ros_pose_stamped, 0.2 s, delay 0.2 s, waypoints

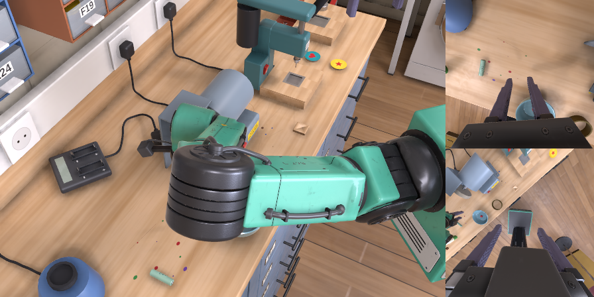R 390 36 413, 0 0 -100, 0 -100 0, 80. L 298 425 69, -5 13 -99, 92 -38 -9, 32. Camera -245 511 866, 64 -19 -75, -29 -96 0
right_pose: {position: {x: 0.3900, y: 0.0357, z: 0.4125}, orientation: {x: 1.000, y: 0.000, z: -0.001, w: 0.001}}
right_gripper: {position: 0.0800}
left_pose: {position: {x: 0.2984, y: 0.4253, z: 0.0686}, orientation: {x: -0.831, y: -0.552, z: -0.018, w: 0.068}}
left_gripper: {position: 0.0323}

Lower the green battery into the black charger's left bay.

right_pose: {position: {x: 0.3897, y: 0.0350, z: 0.4129}, orientation: {x: 1.000, y: 0.000, z: 0.000, w: 0.000}}
left_pose: {position: {x: 0.2485, y: 0.4977, z: 0.0620}, orientation: {x: -0.888, y: -0.431, z: -0.136, w: 0.080}}
